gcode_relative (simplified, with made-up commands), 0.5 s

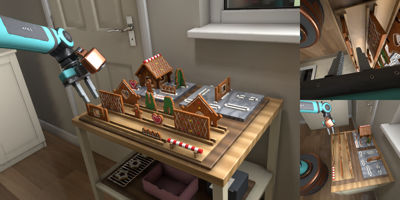R 505 286 108, 16 -48 -86, 95 30 1, 31. Camera 238 -586 482, 46 78 -42, 83 -55 -13

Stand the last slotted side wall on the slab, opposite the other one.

G91 G1 X-0.1 Y0.0 Z0.2 A-0.3 B-0.2 C0.1 S31.4
